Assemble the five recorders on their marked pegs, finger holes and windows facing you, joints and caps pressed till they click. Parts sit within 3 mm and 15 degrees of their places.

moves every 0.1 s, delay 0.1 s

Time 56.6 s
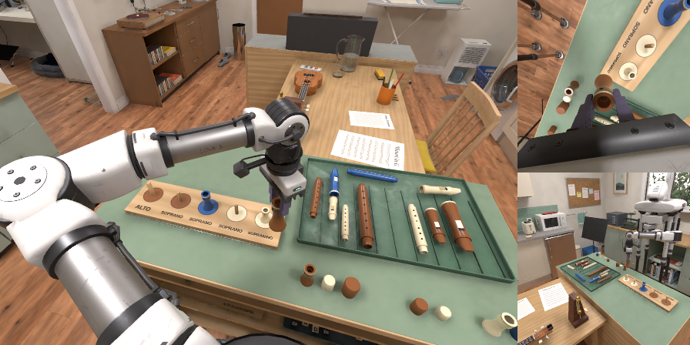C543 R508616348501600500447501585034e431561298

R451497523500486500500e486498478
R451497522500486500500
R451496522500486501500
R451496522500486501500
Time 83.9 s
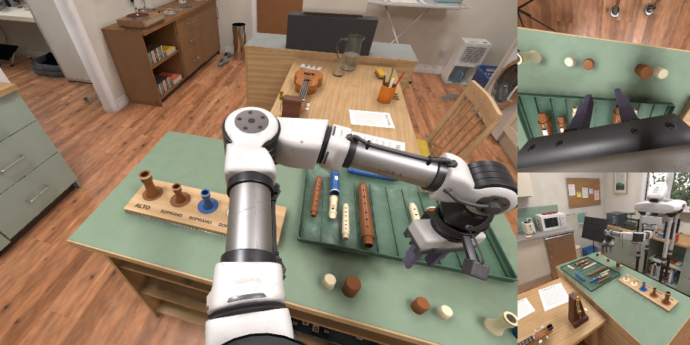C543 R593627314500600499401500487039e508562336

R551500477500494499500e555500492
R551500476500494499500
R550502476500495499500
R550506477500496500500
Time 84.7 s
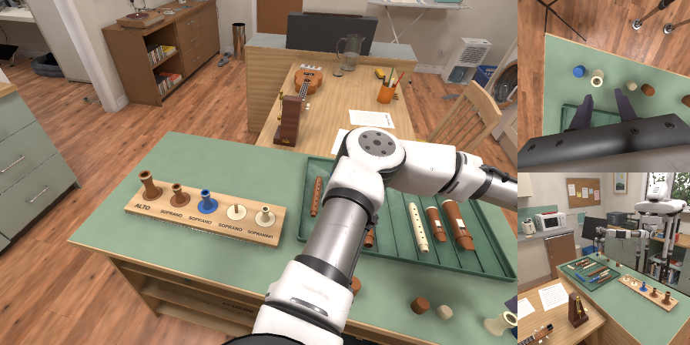C543 R632632296500600499403500474039e548567325

R504514499
R500507501
R499503500
hold
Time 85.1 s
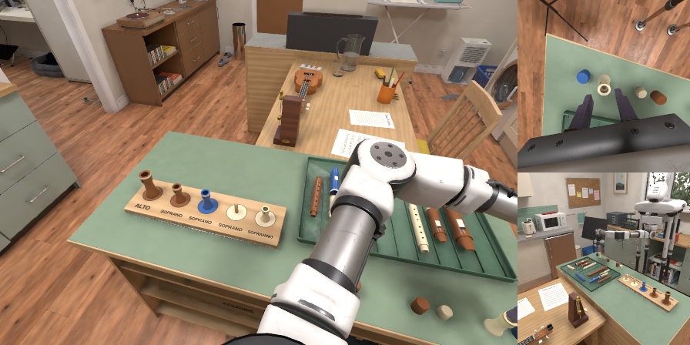C543 R634637295501600499404500473039e549569325

R500500500
hold
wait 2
R500505500
R500511500
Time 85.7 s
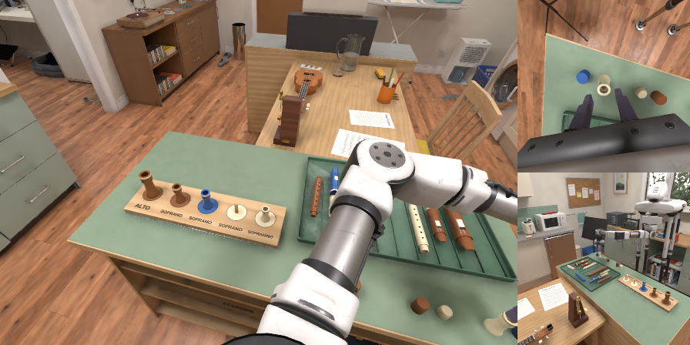C543 R634638295501600499404500473039e549569325

R500516500
R500518500
R500518500
R500516500
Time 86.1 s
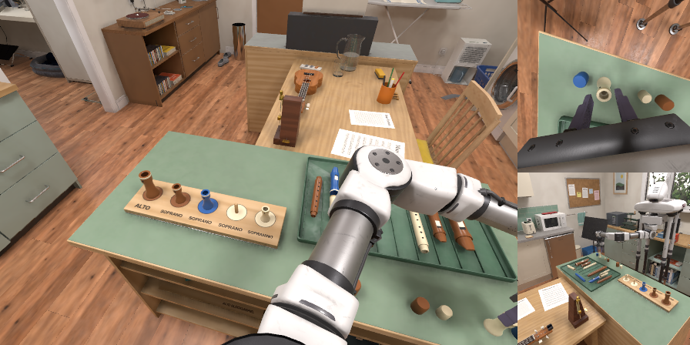C543 R634646295500600499404500473039e549574325

R500513500
R500508500e502500499
R500504500e502498501
hold
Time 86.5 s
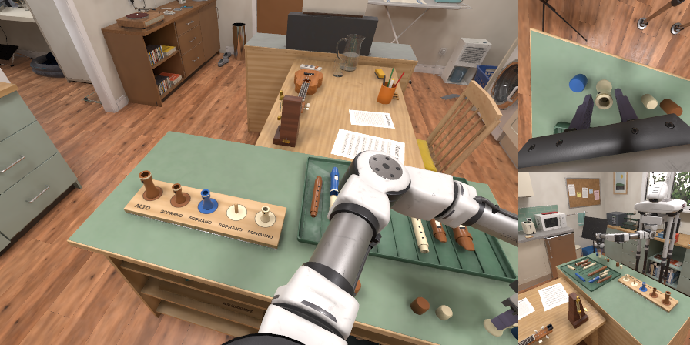C543 R634649295500600499404500473039e549575325

hold
R500499501500500500461
hold
R500500500
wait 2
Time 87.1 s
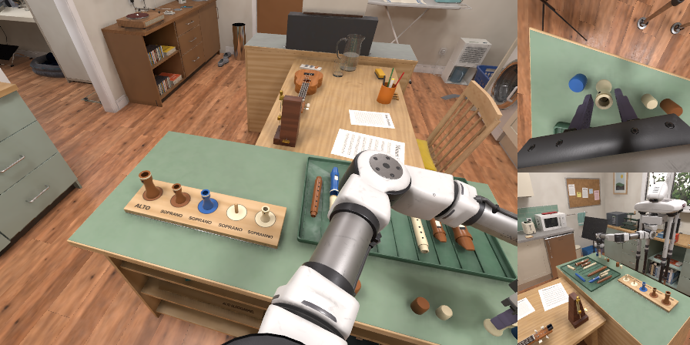C543 R634649295501600499404500473037e549575325

hold
hold
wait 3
R500491500
R499481500
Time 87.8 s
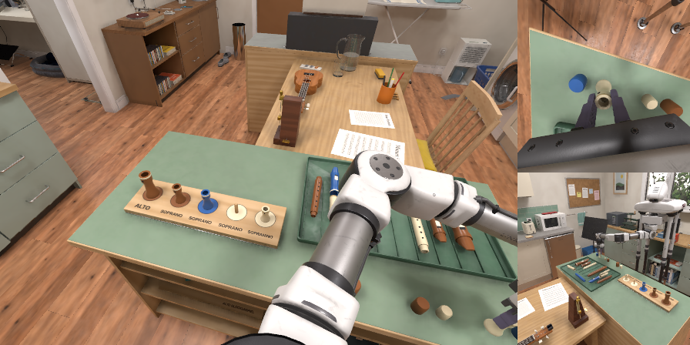C543 R634649295500600499404500473025e549574325

R495470502
R489465506500502500500e486479506
R477465513500504500500
R465471518500505500500
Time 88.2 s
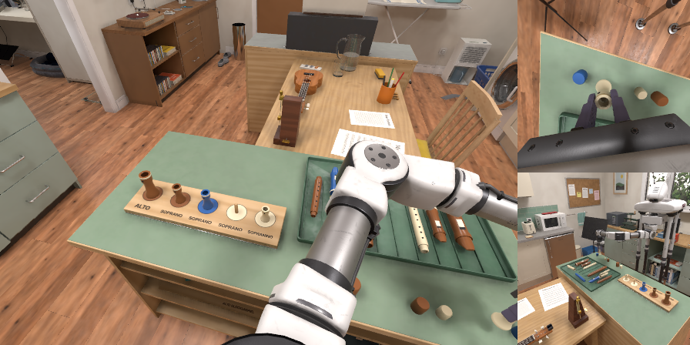C543 R631636297501600499403501475025e543567327

R457480522500505500500
R454487524500506501500e451490516
R452492525500507501500e450492513
R452495525500508501500e450494510
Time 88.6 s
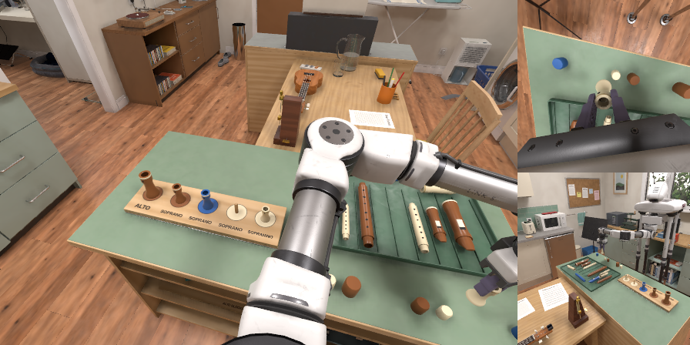C543 R612628306501600499401501484025e523563334

R452497525500508501500
R452497525500508500500
R452497524500509500500
R452497525500509501500e448500498
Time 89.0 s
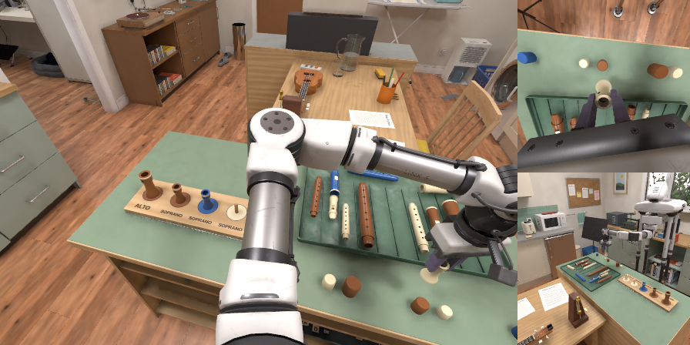C543 R592626317502600500400502496025e499563336

R453498525500509501500e450497494
R453497525500510501500e449498491
R452497525500510500500e449501488
R452497525500510500500
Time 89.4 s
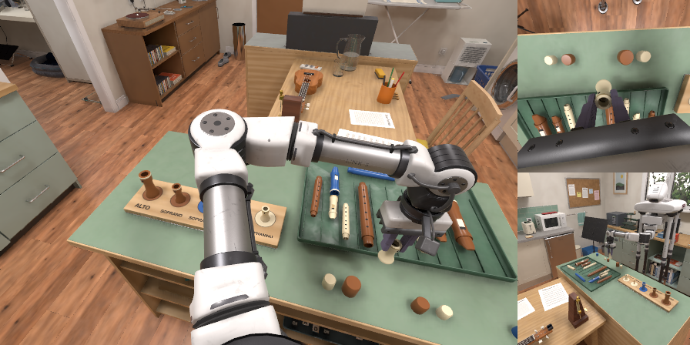C543 R568625329501600500401501512025e477562332

R452497524500510501500
R453497524500510501500
R453497525500509500500e459502479
R452497525500509500500e460502477
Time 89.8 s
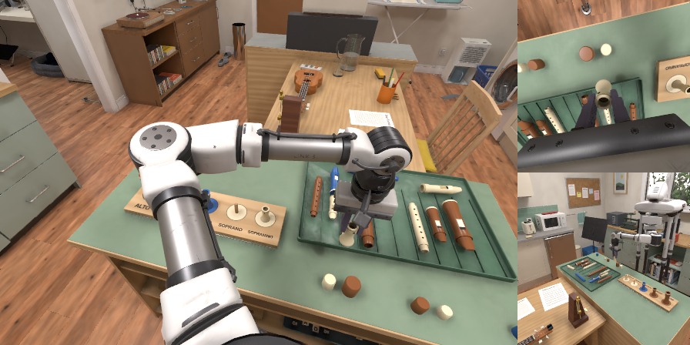C543 R550624338501600500403501525025e458564324

R452497525500509501500e464502477
R452497525500510501500e468503477
R452497525500509500500e470503476
R453497524500509500500e472503476
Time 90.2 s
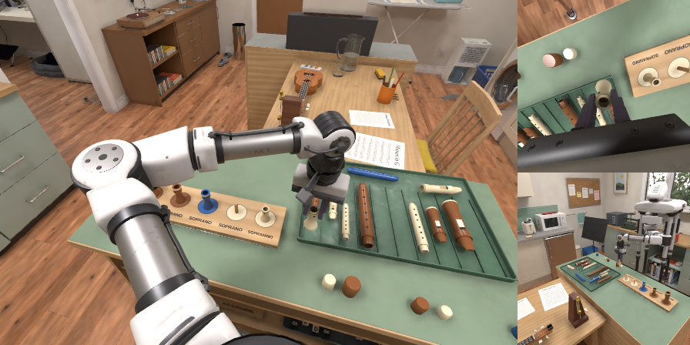C543 R529623348501600500408501538025e443566313

R453497524500508500500e477503478
R452498525500508501500e479503479
R452498525500507501500e482503481
R452499525500507500500e485503483
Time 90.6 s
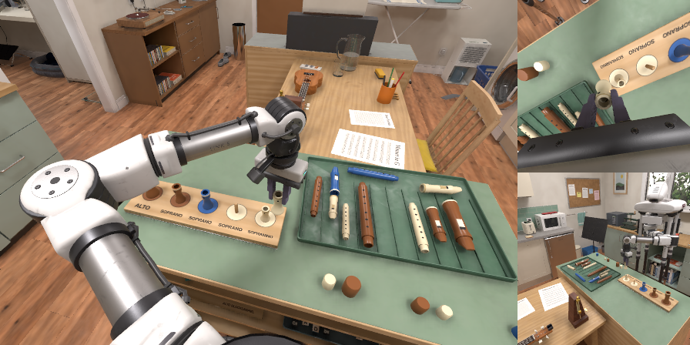C543 R509621358501600500413501549025e434567304

R453503525500506500500e487506485
R455507523501506501500e490507488
R464513518501504501500e493509492
R476517512500503500500e495507494
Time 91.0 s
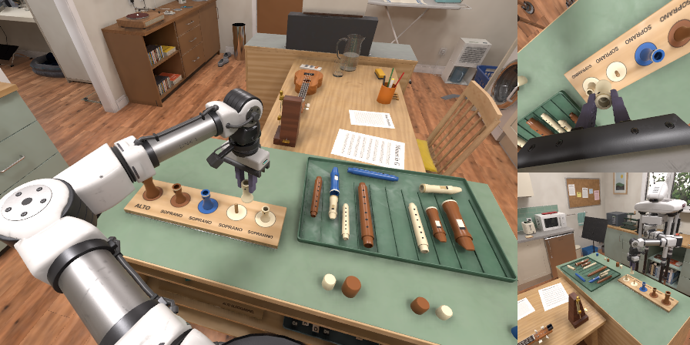C543 R489623368501600500417501556025e430570299

R489517507e498507498
R497513502
R500506500
R500502500
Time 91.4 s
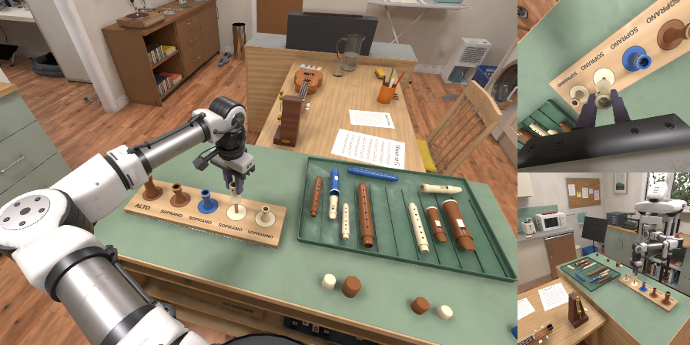C543 R485630371501600500418501558025e429573299

hold
hold
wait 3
R500504500
R500508500501500501500
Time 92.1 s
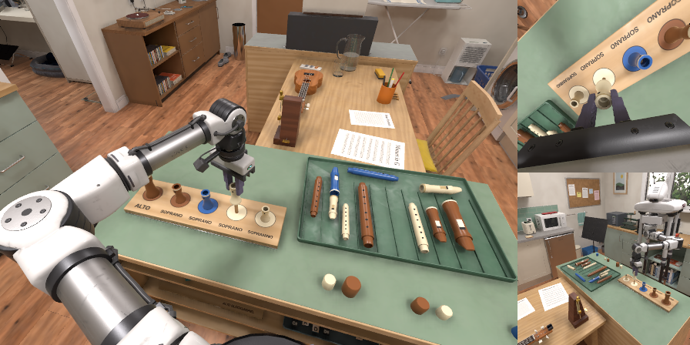C543 R485630371501600500418501558025e429573299

R500510500
R500509500
R500508500
R500508500
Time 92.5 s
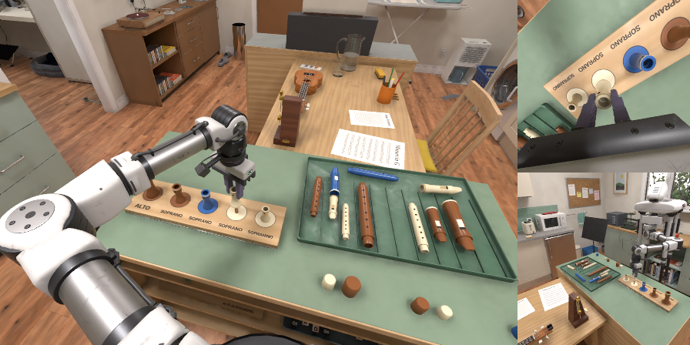C543 R484634371500600501418500558025e429575299

R500505500
hold
hold
R500507500
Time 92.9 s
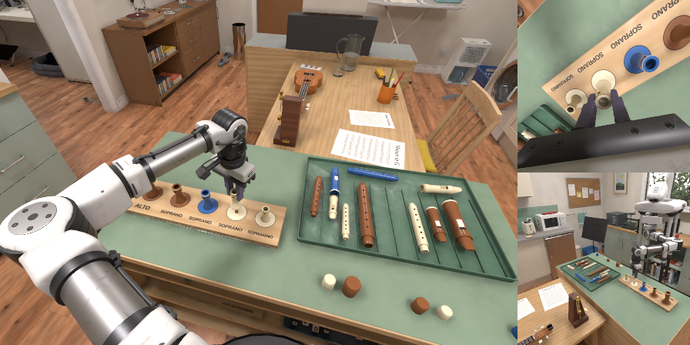C543 R485636371500600501418500558025e429576299

R500515500
R500518500
R500516500
R500511500
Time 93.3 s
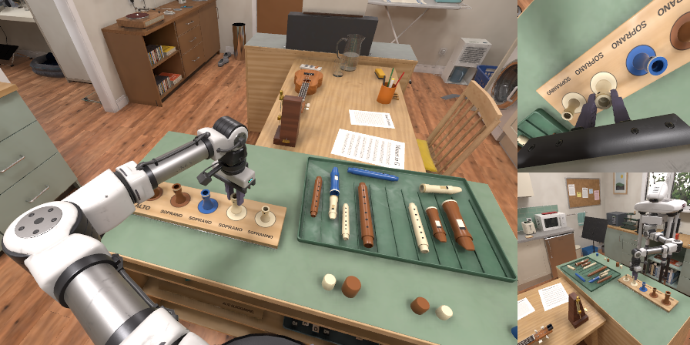C543 R484643371500600501418500558025e429580299

R500506500e500500500
hold
hold
R500500500
